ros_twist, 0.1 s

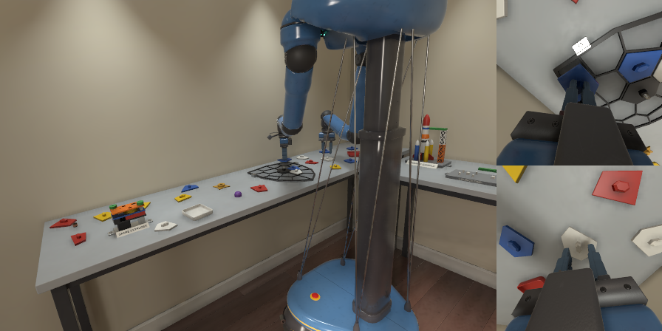R 428 -362 55, 0 0 -100, 85 52 0, 34. L 539 -101 53, -1 0 -100, -73 68 1, 12. Base. Camera -644 957 445, 80 -53 -26, -57 -82 -8

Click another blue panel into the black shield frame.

right_twist: {linear: {x: 0.000, y: -0.012, z: -0.039}, angular: {x: 0.00, y: 0.00, z: 0.00}}
right_gripper: {position: 0.034}
left_twist: {linear: {x: 0.004, y: -0.014, z: -0.038}, angular: {x: -0.01, y: 0.01, z: -0.06}}
left_gripper: {position: 0.000}
cmd_vel: {linear: {x: 0.000, y: 0.000}, angular: {z: 0.00}}
